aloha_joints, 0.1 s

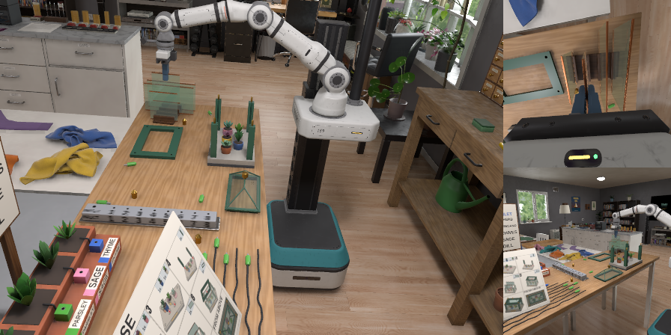R joints 90 52 52 -1 76 6, 59 -707 187, -2 -1 -100, -100 9 2, 3. Torso joints 534. Base. Camera 1712 -427 733, -86 6 -50, 2 100 8
[1.565, 0.902, 0.912, -0.024, 1.320, 0.102, 0.03, 0.534, 0.000, 0.000, 0.000]

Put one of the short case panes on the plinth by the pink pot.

[1.556, 0.833, 0.911, -0.024, 1.392, 0.110, 0.00, 0.534, 0.000, 0.000, 0.000]
